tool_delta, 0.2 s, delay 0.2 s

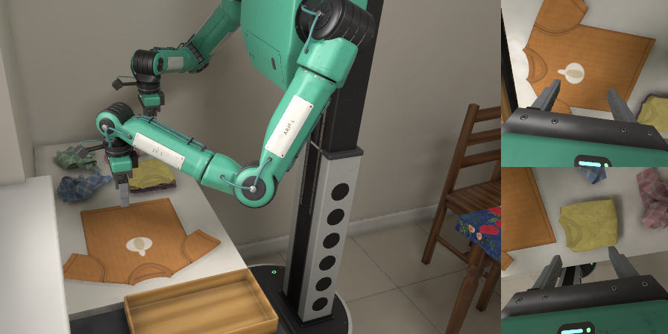R -273 651 1383, 0 100 0, -37 0 93, 80. L -290 695 1067, 1 100 0, -37 0 93, 80. Base. Camera 1633, 3 49 87, 100 -7 0

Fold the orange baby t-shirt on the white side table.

R477486501500500499500 L513525498499501499500 B500500500
